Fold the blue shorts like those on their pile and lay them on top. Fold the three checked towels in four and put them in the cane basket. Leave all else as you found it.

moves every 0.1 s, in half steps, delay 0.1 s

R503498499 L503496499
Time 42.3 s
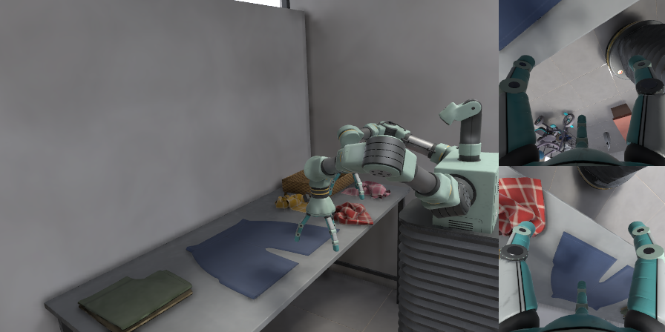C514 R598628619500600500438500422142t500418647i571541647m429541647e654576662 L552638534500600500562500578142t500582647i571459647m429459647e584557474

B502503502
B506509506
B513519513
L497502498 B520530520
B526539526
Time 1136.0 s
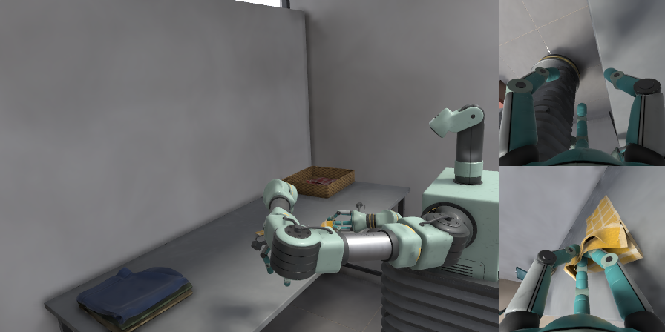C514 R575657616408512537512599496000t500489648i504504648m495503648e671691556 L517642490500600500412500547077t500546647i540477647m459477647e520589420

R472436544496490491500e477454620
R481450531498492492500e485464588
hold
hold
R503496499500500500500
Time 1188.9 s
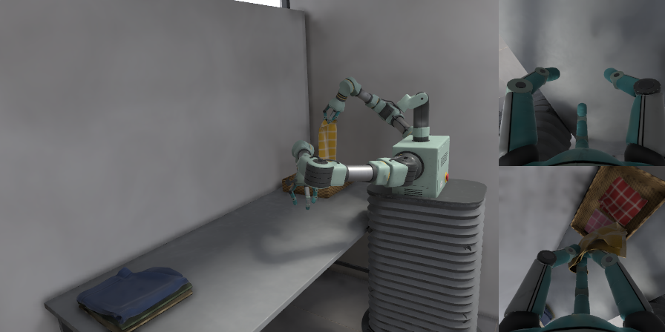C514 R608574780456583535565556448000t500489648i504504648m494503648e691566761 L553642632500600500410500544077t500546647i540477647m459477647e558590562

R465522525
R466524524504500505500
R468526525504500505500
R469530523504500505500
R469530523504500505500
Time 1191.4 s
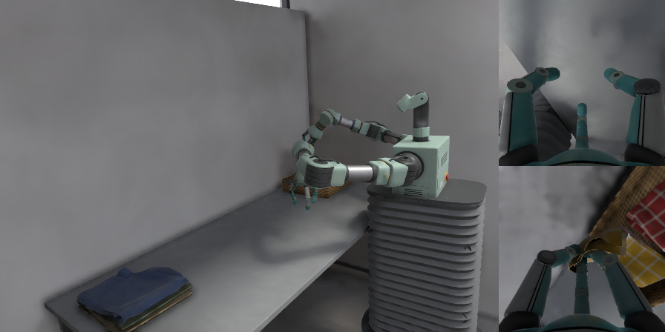C514 R577611801446572543556569455000t500489648i504504648m494503648e674594764 L553642632500600500410500544077t500546647i540477647m459477647e558590562

R474538519502500504500
R474538519502500504500
R474536519504500505500
R475536517
R477536518502500504500
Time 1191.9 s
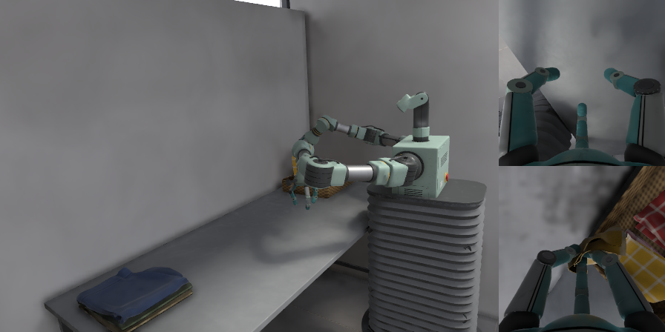C514 R572619806444570544555571456000t500489648i504504648m494503648e670599763 L553642632500600500410500544077t500546647i540477647m459477647e558590562

R478532517
R479530515502500504500
R481526512
R484526511
R488522511503500502500
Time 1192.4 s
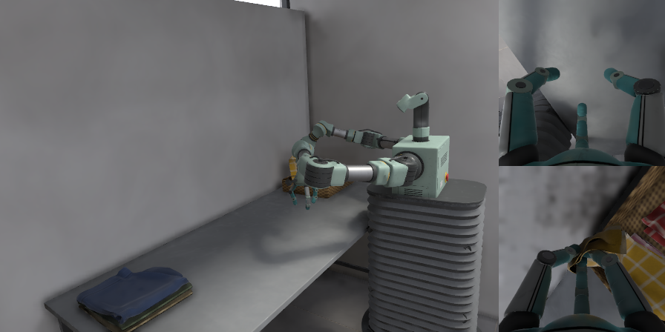C514 R567625809443569545553573457000t500489648i504504648m494503648e666603761 L553642632500600500410500544077t500546647i540477647m459477647e558590562

R489520510
R491516506
R492514505
R494510506
R495508504
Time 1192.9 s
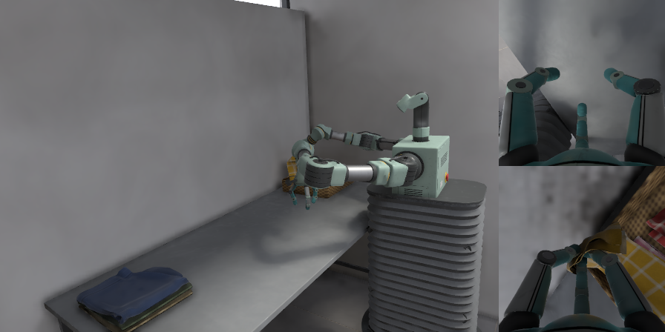C514 R565629811442568546553574458000t500489648i504504648m494503648e663605759 L553642632500600500410500544077t500546647i540477647m459477647e558590562

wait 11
R503498499
hold
hold
hold
hold
hold
hold
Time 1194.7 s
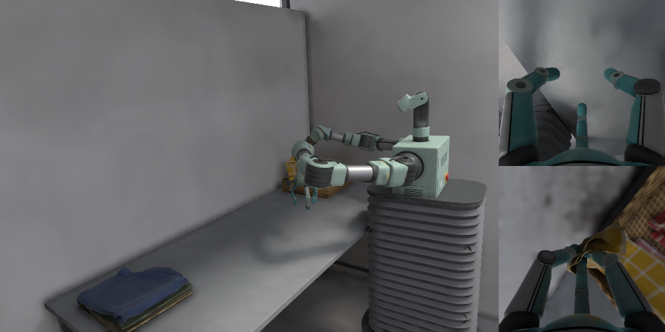C514 R564630811442568546553574458000t500489648i504504648m494503648e662605759 L553642632500600500410500544077t500546647i540477647m459477647e558590562

hold
hold
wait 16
R506496494
R511496490
R517496485498500499500
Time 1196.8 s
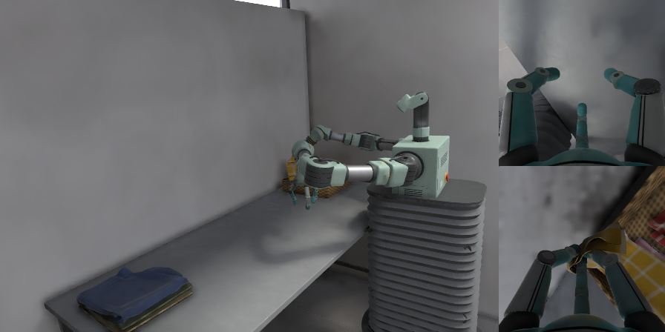C514 R564630811442568546553574458000t500489648i504504648m494503648e663605759 L553642632500600500410500544077t500546647i540477647m459477647e558590562

R522496481
R528496475498500496500
R532496471496500495500
R537496467496500495500
R540496466494500494500e528506513
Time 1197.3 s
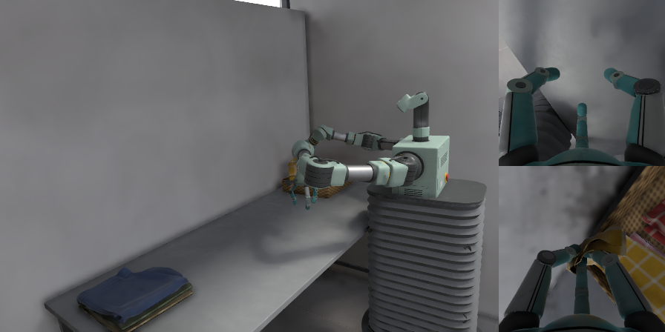C514 R568630806444569545554572457000t500489648i504504648m494503648e669605762 L553642632500600500410500544077t500546647i540477647m459477647e558590562

R541498464494500494500e528506513
R541502464494500494500
R541506464495500492500
R541512464495500492500
R541516464494500491500
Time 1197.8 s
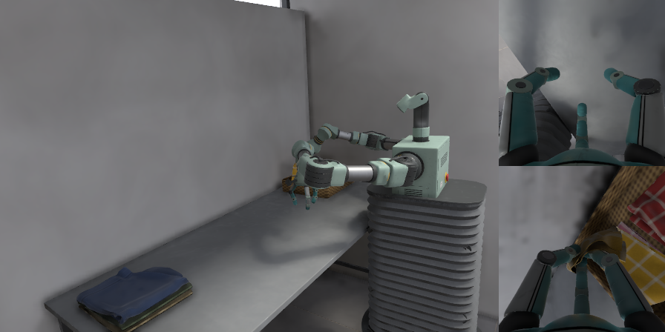C514 R576630799447573542557568455000t500489648i504504648m494503648e676606765 L553642632500600500410500544077t500546647i540477647m459477647e558590562

R542520467493500493500
R541522469493500493500
R538526469493500493500
R538526469494500491500
R537528471494500491500
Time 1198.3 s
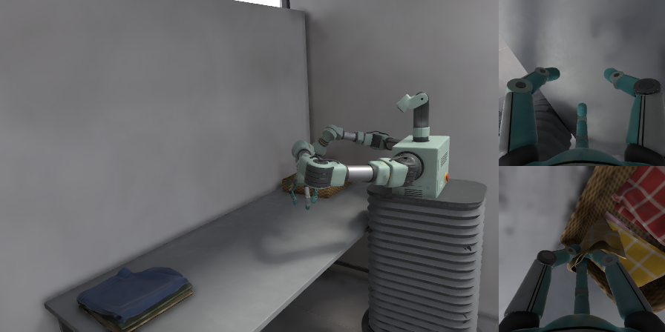C514 R584635793450577539560563452000t500489648i504504648m494503648e682607767 L553642632500600500410500544077t500546647i540477647m459477647e558590562

R536528473494500491500
R534532476493500493500
R532534475493500493500
R531536477494500491500
R530536479494500491500
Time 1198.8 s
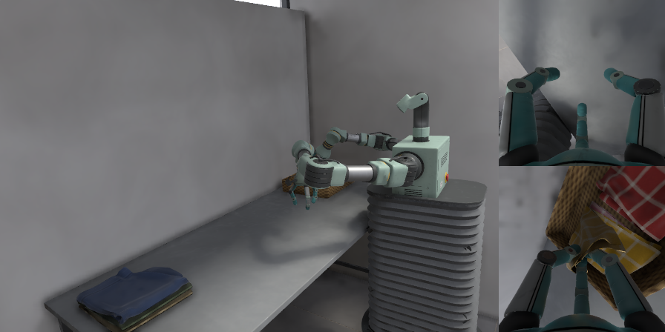C514 R591642788454581536564558449000t500489648i504504648m494503648e687609768 L553642632500600500410500544077t500546647i540477647m459477647e558590562

R527536479495500492500
R525534483494500494500
R520530487496500495500
R515524491496500495500
R511516493
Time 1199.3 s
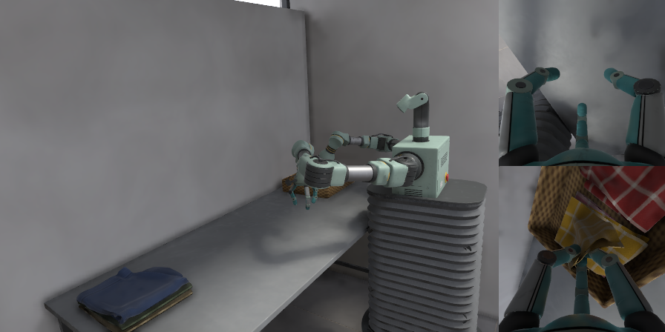C514 R595649784458585533566553447000t500489648i504504648m494503648e690612768 L553642632500600500410500544077t500546647i540477647m459477647e558590562

R508508495
hold
hold
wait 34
R505502496
R506506494
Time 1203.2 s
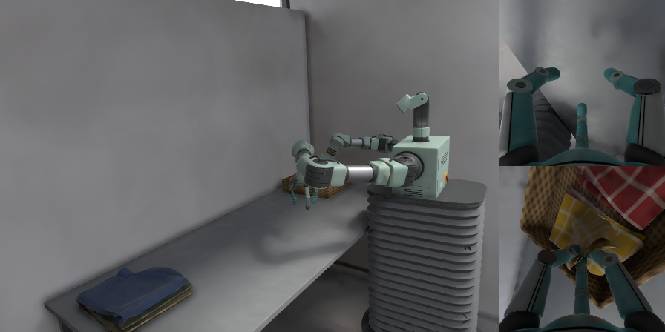C514 R596651783459586532567552447000t500489648i504504648m494503648e690612768 L553642632500600500410500544077t500546647i540477647m459477647e558590562

R509510494
R509510494
R510510492
R510510492
R510510492
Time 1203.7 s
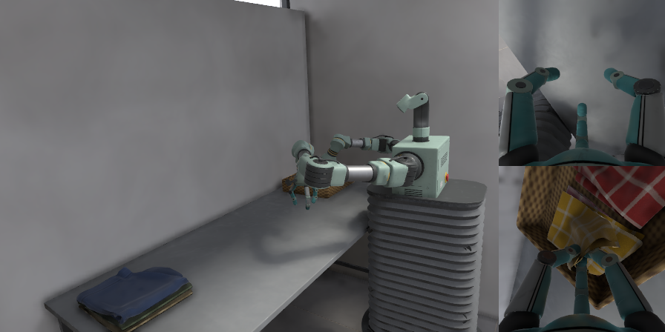C514 R598653782459585532567552447000t500489648i504504648m494503648e691614769 L553642632500600500410500544077t500546647i540477647m459477647e558590562

R509510494
R509508494
R509510494
R510510492
R510510492
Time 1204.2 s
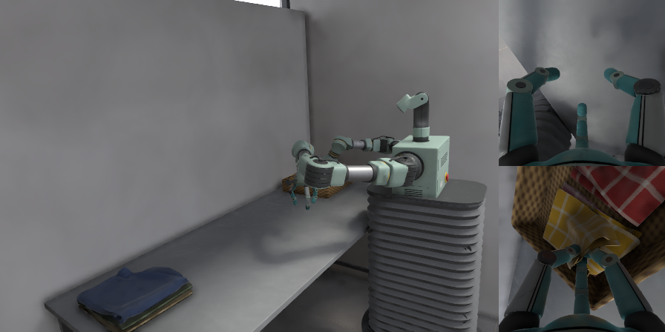C514 R599655781459585532567552447000t500489648i504504648m494503648e693615769 L553642632500600500410500544077t500546647i540477647m459477647e558590562

R510510492
R509508494
R509510494
R509508494
R510510492
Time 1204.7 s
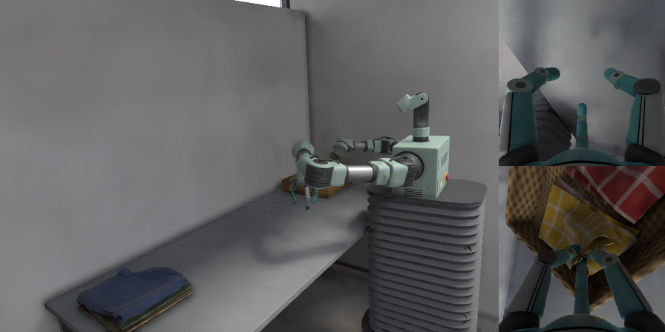C514 R601658779459585532567552447000t500489648i504504648m494503648e694616769 L553642632500600500410500544077t500546647i540477647m459477647e558590562

R510510492
R510510492498500499500
R509510494
R508506495
R505504496
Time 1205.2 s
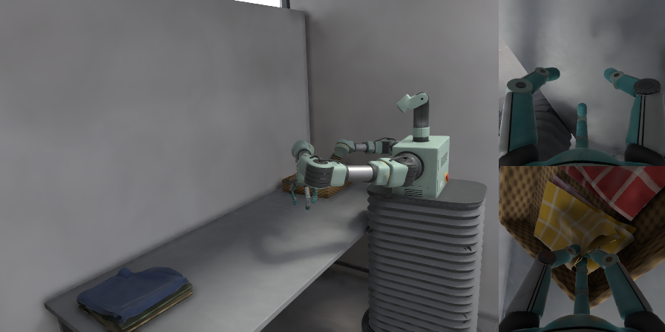C514 R602660778460586532567551447000t500489648i504504648m494503648e696617769 L553642632500600500410500544077t500546647i540477647m459477647e558590562

hold
hold
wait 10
Rt500527482i467479466m534481467
Rt500497496i499497496m501500497
Rt500487498i508502500m495503499
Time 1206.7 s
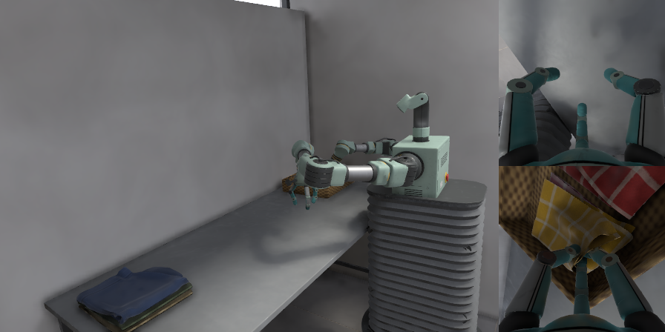C514 R602661778460586532567551447000t500489648i504504648m494503648e696618769 L553642632500600500410500544077t500546647i540477647m459477647e558590562

Rt500485499i506502499m496503499
Rt500479502
Rt500477501
hold
hold
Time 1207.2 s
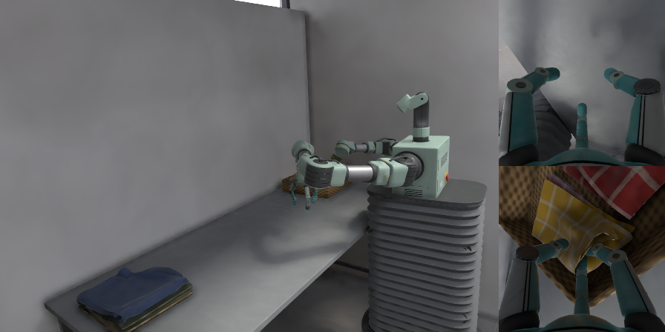C514 R602661778460586532567551447026t500461647i510506647m490505647e696618769 L553642632500600500410500544077t500546647i540477647m459477647e558590562

hold
hold
R504492498
R508486495
R513476491
R516470489
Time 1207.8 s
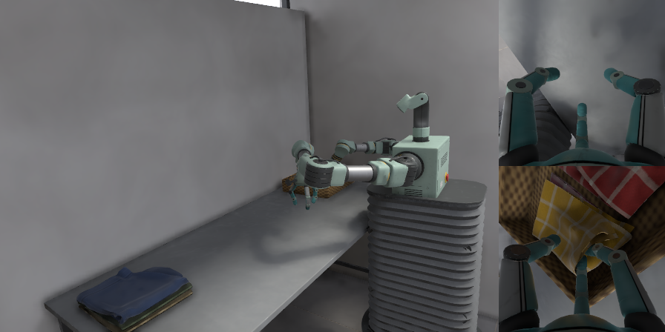C514 R603660777460586532567551447029t500455647i510506647m490506647e696617769 L553642632500600500410500544077t500546647i540477647m459477647e558590562

R516464489498500499500
R516460489
R516458489
R516456489
R515456488
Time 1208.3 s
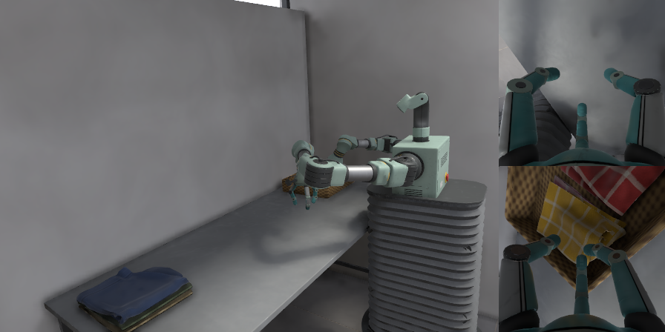C514 R606652775460586531568551446029t500455647i510506647m490506647e698613770 L553642632500600500410500544077t500546647i540477647m459477647e558590562

R514454490
R514454490
R513454491
R511456490
R510458492
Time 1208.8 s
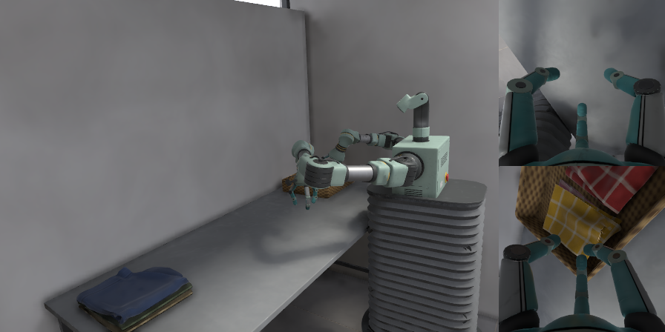C514 R608644773460586531567551446029t500455647i510506647m490506647e699608770 L553642632500600500410500544077t500546647i540477647m459477647e558590562

R509464494
R507472497
R504482498
hold
hold
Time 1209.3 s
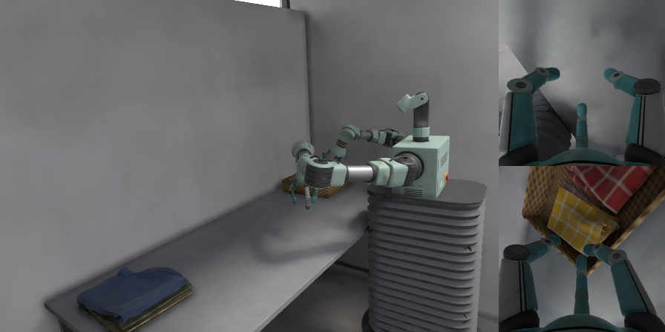C514 R609639773460586531568550446029t500455647i510506647m490506647e699605770 L553642632500600500410500544077t500546647i540477647m459477647e558590562

R501496498
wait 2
R493498503498500496500t500508500i522513500m479513500
R486502508497500493500t500506500i524514500m477514500
R472506515493500489500t500504500
R461514521490500486500
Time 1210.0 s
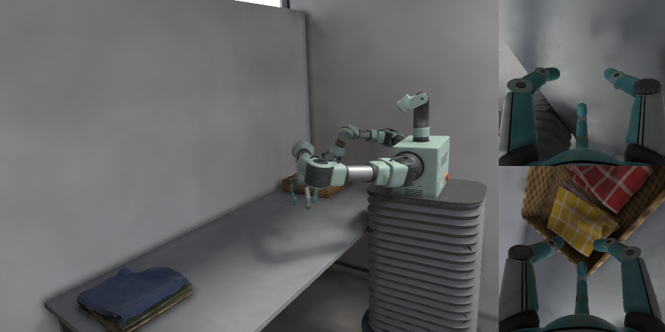C514 R607639774463588530569548445057t500461647i531518647m470517647e696604770 L553642632500600500410500544077t500546647i540477647m459477647e558590562

R455520524486502482500m496502500
R452526524484502480500
R456530522485500479500
R461534521484500480500
R468538518486500482500
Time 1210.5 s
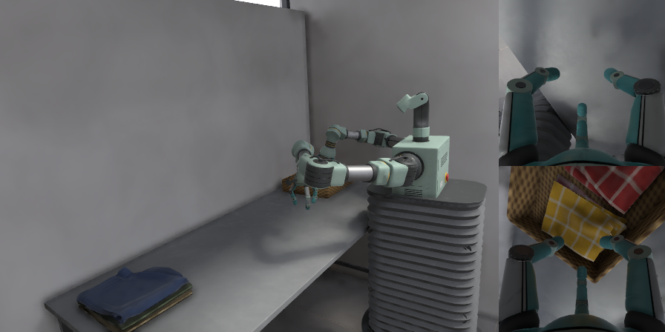C514 R598645778476595520574532441062t500461647i534520647m467519647e682603767 L553642632500600500410500544077t500546647i540477647m459477647e558590562

R472544515486500482500
R475550513489500484500
R482556510491500487500
R486560508494500491500
R491562506494500491500
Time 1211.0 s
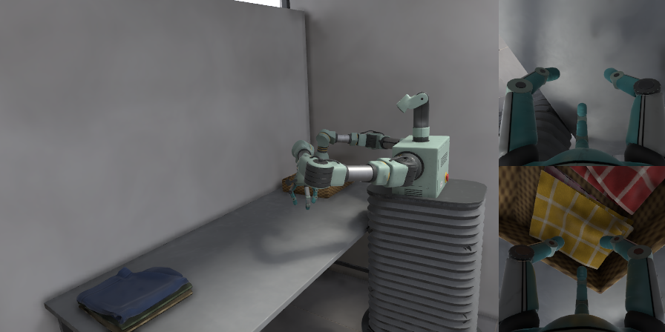C514 R594656781486598512577518439062t500461647i534520647m467519647e671605763 L553642632500600500410500544077t500546647i540477647m459477647e558590562

R492554505
R496544502496500495500
R499526502
hold
R503502499
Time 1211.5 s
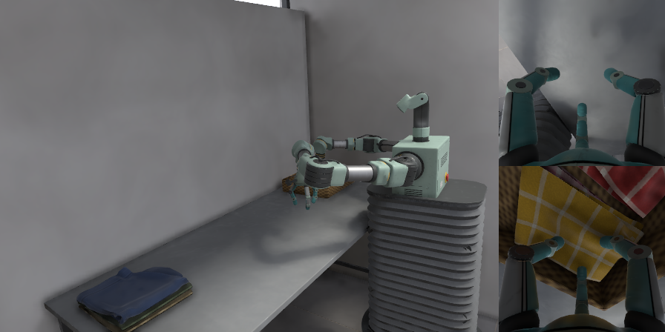C514 R593664782490599509577514438062t500461647i534520647m467519647e668609761 L553642632500600500410500544077t500546647i540477647m459477647e558590562

hold
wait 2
R503498499t500492500i507504500m493504500
R503502499t500490500i509505500m491505500
R501506498t500491500
R501508498
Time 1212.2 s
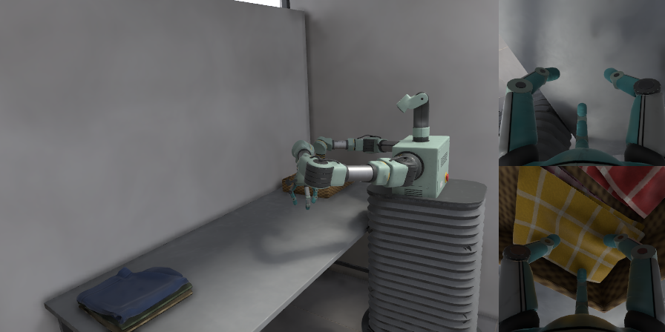C514 R593665781489599509578514438079t500452647i541524647m459524647e668610761 L553642632500600500410500544077t500546647i540477647m459477647e558590562

R501508498m498501500
R503508499
R503508499
R502510501
R502510501
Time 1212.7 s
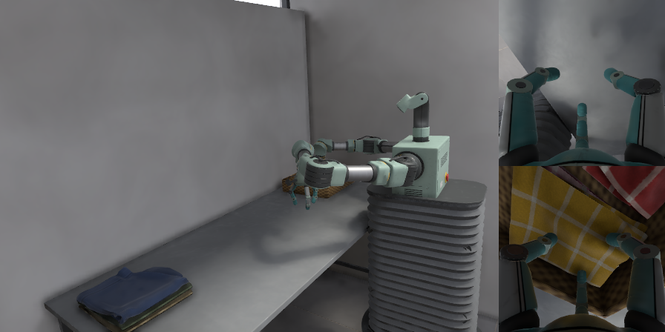C514 R593667781489599509577514438083t500450647i543524647m458524647e668611761 L553642632500600500410500544077t500546647i540477647m459477647e558590562

R503510499
R501508498
R501508498
R501508498
R501510498
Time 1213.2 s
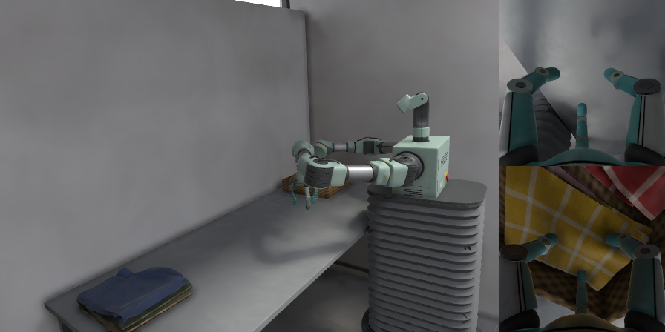C514 R593670782489599509577514438083t500450647i543524647m458524647e668613761 L553642632500600500410500544077t500546647i540477647m459477647e558590562

R503510499
R503510499
R503510499
R501510498
R501510498m499501500
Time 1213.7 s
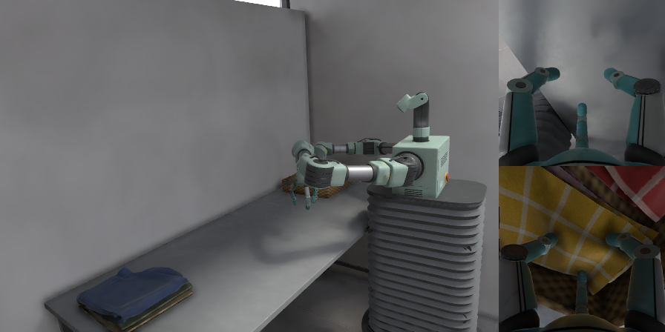C514 R593672782489599509577514438083t500450647i543524647m458524647e668614761 L553642632500600500410500544077t500546647i540477647m459477647e558590562

R501510498
R503510499i500501500
R503512499
R503496499
hold
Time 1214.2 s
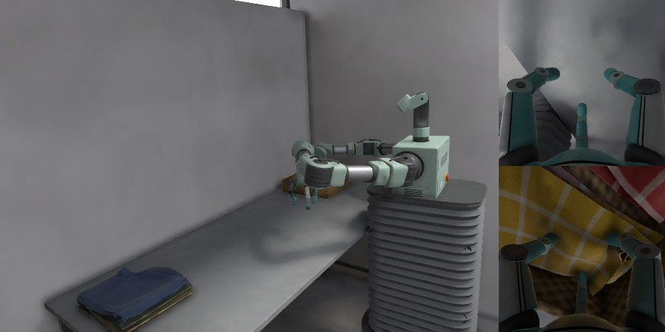C514 R593674782490599509577514438083t500450647i543524646m458525646e668615761 L553642632500600500410500544077t500546647i540477647m459477647e558590562

hold
hold
Rm499500500
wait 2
R503490499i500501500
R503478499
R504460498
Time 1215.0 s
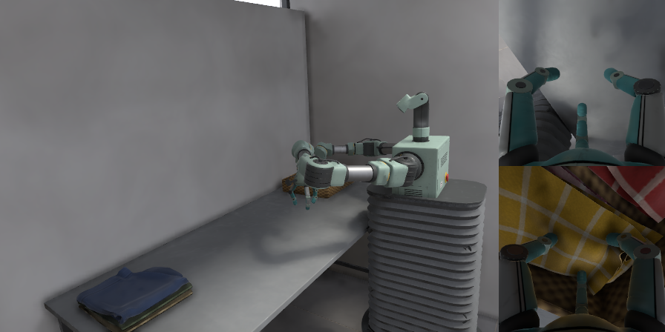C514 R593672782489599509577514438083t500450647i543525646m457525646e668614761 L553642632500600500410500544077t500546647i540477647m459477647e558590562

R504446498
R504434498
R507426497501500503500
R511422493503500507500
R516422489506500509500
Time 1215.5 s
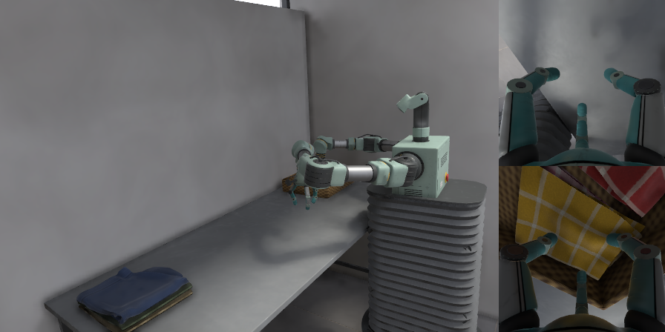C514 R593660781488599510577515438083t500450647i543525646m457525646e670607762 L553642632500600500410500544077t500546647i540477647m459477647e558590562

R521422485507500511500m501500500
R526424481509500513500
R530428479509500513500
R534432476510500511500
R536436473509500513500
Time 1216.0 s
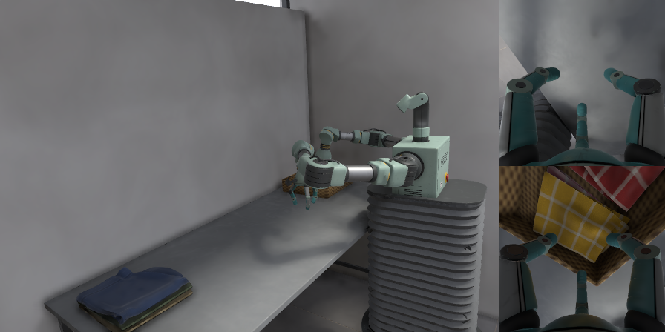C514 R598646777480597516576525440083t500450647i543525646m457525647e679601766 L553642632500600500410500544077t500546647i540477647m459477647e558590562

R541440469510500514500
R543446468510500514500
R543450468510500511500
R537462471506500509500
R528472478505500508500
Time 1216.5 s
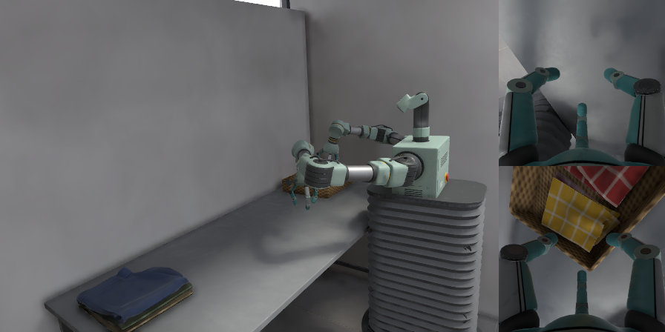C514 R605636772472594522573535442083t500450647i543525646m457525647e689597769 L553642632500600500410500544077t500546647i540477647m459477647e558590562

R518482486
hold
hold
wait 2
R511492490499500497500t500492500i508504500m493504500
R522484481t500483500i515508500m485508500
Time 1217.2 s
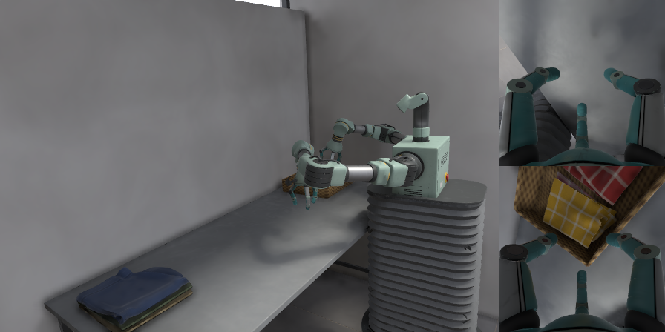C514 R607634770470593523572538442084t500450647i543525646m457525647e692597769 L553642632500600500410500544077t500546647i540477647m459477647e558590562

R539472461496500495500t500479500i521511500m479512500
R554464447494500494500t500478500i522512500m478513500
R564460436493500493500t500485500
R570464430494500491500t500492500
R571470429492500490500t500495500i501501500
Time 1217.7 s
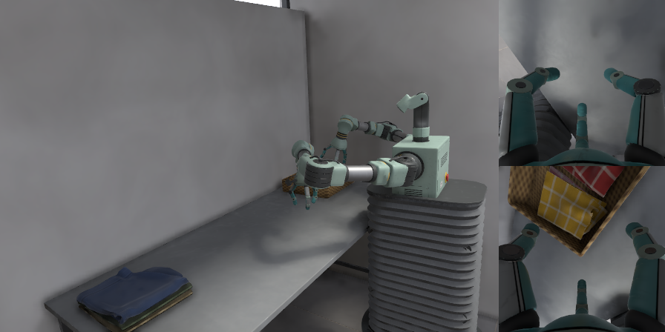C514 R616628761474594521574534441142t500420647i571541647m429541647e696592769 L553642632500600500410500544077t500546647i540477647m459477647e558590562

R572478427491500487500t500498500
R573482428491500487500
R572486427491500487500
R573486425491500487500e509496501
R569490428489500488500
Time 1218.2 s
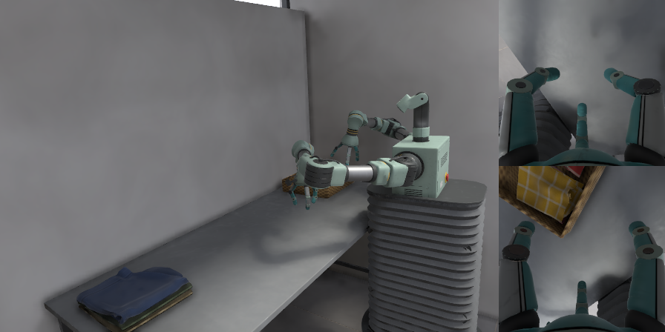C514 R630624747481597516576525440142t500418647i571541647m429541647e700589769 L553642632500600500410500544077t500546647i540477647m459477647e558590562

R561492437490500489500
R547496451
R530496471496500495500
hold
hold
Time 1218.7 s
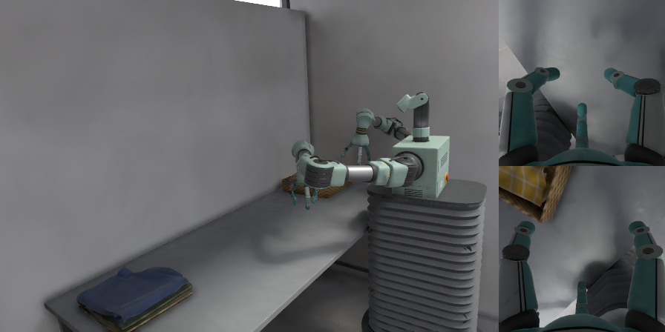C514 R640623736486598511577518439142t500418647i571541647m429541647e701589769 L553642632500600500410500544077t500546647i540477647m459477647e558590562

hold
R501498498
hold
B496500500
B484500500
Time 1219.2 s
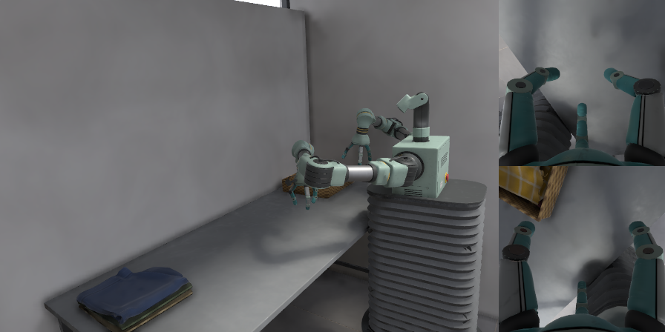C514 R640624736487599511577517439142t500418647i571541647m429541647e701589769 L553642632500600500410500544077t500546647i540477647m459477647e558590562

B467500500
B454500500
B449500501
B453500501
B465500500
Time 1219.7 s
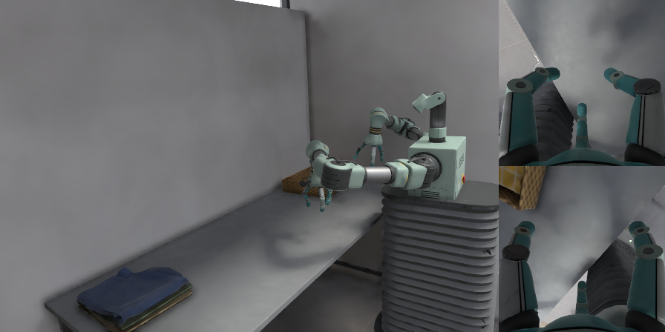C514 R658623722486598511577518439142t500418647i571541647m429541647e718589757 L571641618499600501410499544077t500546647i540477647m459477647e574590549

B483500500
hold
hold
hold
hold
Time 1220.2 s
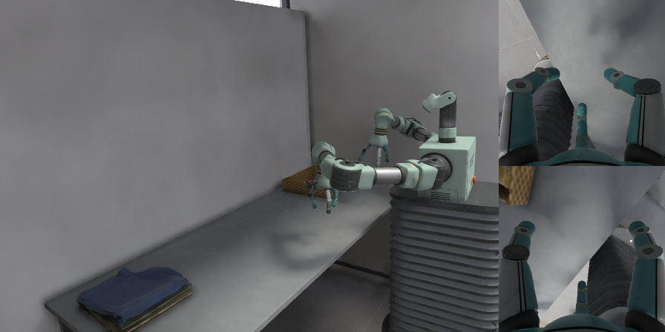C514 R659624722487599510577516439142t500418647i571541647m429541647e720589755 L571643618501600500410501544077t500546647i540477647m459477647e577590548

hold
hold
hold
hold
hold
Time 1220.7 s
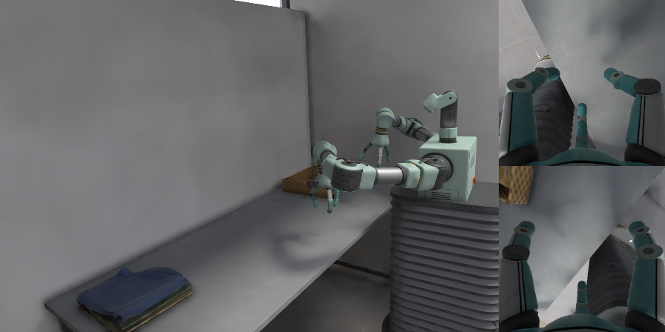C514 R660623721487598511577517439142t500418647i571541647m429541647e721589755 L573642617500600500410500544077t500546647i540477647m459477647e578590547

hold
hold
hold
hold
hold
hold
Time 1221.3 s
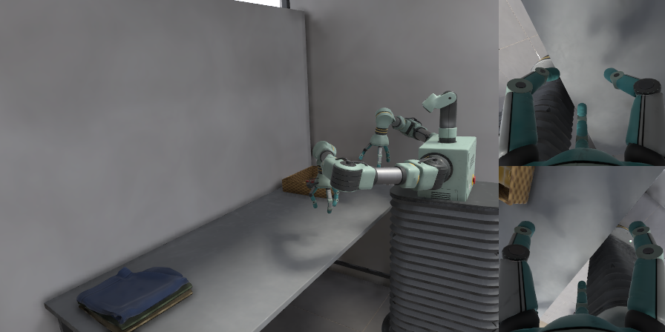C514 R660623721486598511577517439142t500418647i571541647m429541647e721589755 L573642617500600500410500544077t500546647i540477647m459477647e578590547

hold
hold
hold
hold
hold
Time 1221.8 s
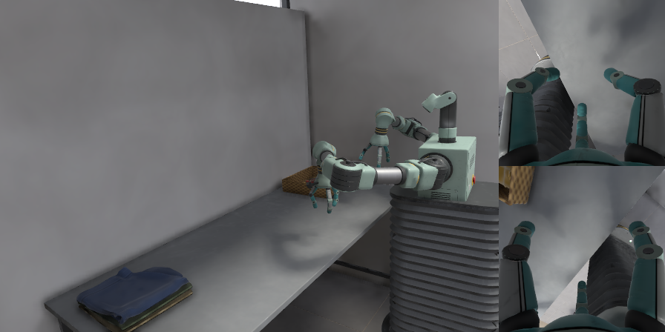C514 R660623721487598511577517439142t500418647i571541647m429541647e721589755 L573642617500600500410500544077t500546647i540477647m459477647e578590547

hold
hold
hold
hold
hold
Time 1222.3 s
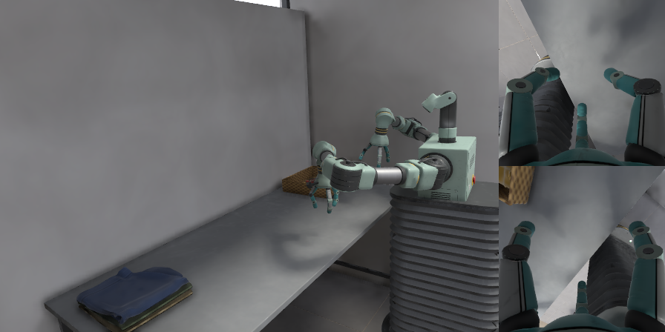C514 R660623721487598511577517439142t500418647i571541647m429541647e721589755 L573642617500600500410500544077t500546647i540477647m459477647e578590547

done
